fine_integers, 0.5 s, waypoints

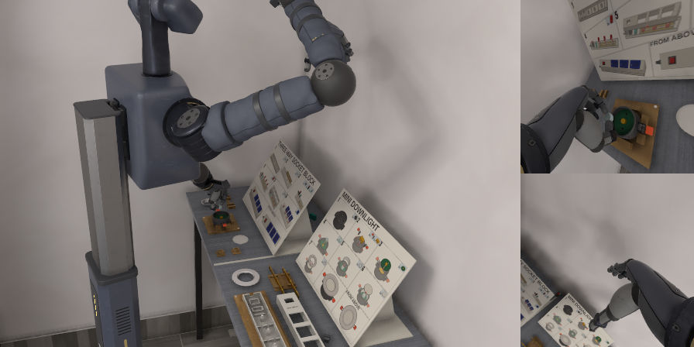R 475 -145 695, 15 1 -99, 99 6 15, 96, tips 15 -12 123, 21 106 124, 4 106 125, -13 107 122, -28 104 102. L 357 261 70, 4 6 -100, -85 -51 -7, 8, tips 18 -31 107, 18 -61 108, 7 -45 63, -10 -43 56, -22 -41 51. Base. Camera -387 -1243 1006, 47 77 -43, 86 -51 4
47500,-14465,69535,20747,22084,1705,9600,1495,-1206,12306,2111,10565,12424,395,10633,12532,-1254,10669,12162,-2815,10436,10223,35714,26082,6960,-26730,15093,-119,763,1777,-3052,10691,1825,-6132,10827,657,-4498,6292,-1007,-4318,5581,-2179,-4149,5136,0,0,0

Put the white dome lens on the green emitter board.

47523,-14530,69520,20752,22085,1702,9600,1492,-1200,12307,2112,10562,12425,393,10631,12533,-1256,10666,12164,-2816,10434,10224,35726,26086,6549,-26712,15074,-112,0,1771,-3336,10422,1923,-5525,10514,654,-4423,6256,-1020,-4348,5555,-2107,-4061,5219,0,1,1
